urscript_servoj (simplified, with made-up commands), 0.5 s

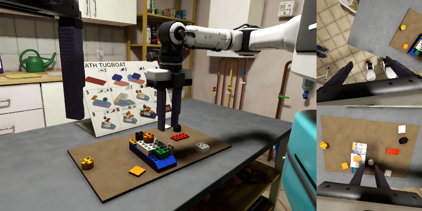R joints 84 69 -84 120 -92 92 -92, 385 -305 103, 0 0 -100, -61 -80 0, 38. L joints 113 29 -95 99 -69 93 -110, 429 99 234, 0 0 -100, 0 -100 0, 128. Torso joints 341. Base. Camera 236 251 318, 30 -92 -26, -95 -32 3
right: servoj([1.4613, 1.2073, -1.4583, 2.0946, -1.6044, 1.5997, -1.6056])
right: rq_move(180)
left: servoj([1.9678, 0.5060, -1.6625, 1.7361, -1.2116, 1.6149, -1.9186])
left: rq_move(0)
set_torso([0.341])
set_base([0.000, 0.000, 0.0000])

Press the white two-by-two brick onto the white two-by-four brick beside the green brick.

right: servoj([1.3337, 1.5679, -1.5029, 2.3422, -1.6938, 1.4486, -1.6637])
left: servoj([1.9676, 0.5060, -1.6630, 1.7362, -1.2126, 1.6147, -1.9186])
set_base([0.000, 0.000, -0.0002])
